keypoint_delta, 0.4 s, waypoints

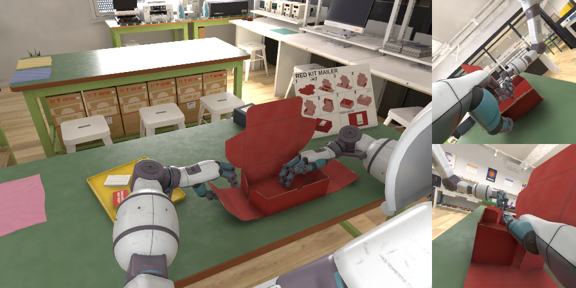R 297 686 819, -40 84 -37, -89 -45 -4, 0, tips 71 128 91, 30 112 155, 6 123 157. L 20 608 715, 50 79 35, -76 60 -26, 46, tips 21 -24 153, 30 -90 154, 6 -91 154. Base. Camera 685, 0 53 85, 100 1 0

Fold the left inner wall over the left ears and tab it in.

R501505499499500499499500499t501500500i500500500m500497500 L555441525480507492479523494t500498499 B500500500
